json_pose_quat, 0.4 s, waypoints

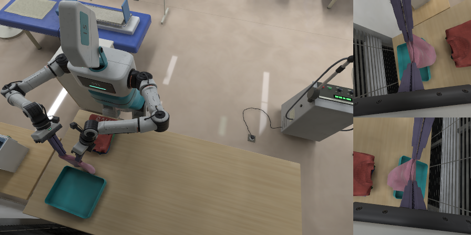R 526 -53 1072, 43 37 -82, 89 -4 45, 3. L 531 43 1073, 41 -39 -82, -89 4 -45, 2. Base. Camera 680 577 2100, -45 -10 -89, -26 97 2
{"right": {"position": [0.526, -0.053, 1.072], "rotation": [0.031, 0.658, 0.691, 0.297], "gripper": 0.003}, "left": {"position": [0.531, 0.043, 1.073], "rotation": [0.024, -0.629, 0.719, -0.295], "gripper": 0.002}, "base": [0.000, 0.000, 0.000]}

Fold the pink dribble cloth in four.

{"right": {"position": [0.563, -0.054, 1.064], "rotation": [0.048, 0.650, 0.691, 0.313], "gripper": 0.000}, "left": {"position": [0.569, 0.042, 1.063], "rotation": [0.041, -0.620, 0.719, -0.310], "gripper": 0.000}}
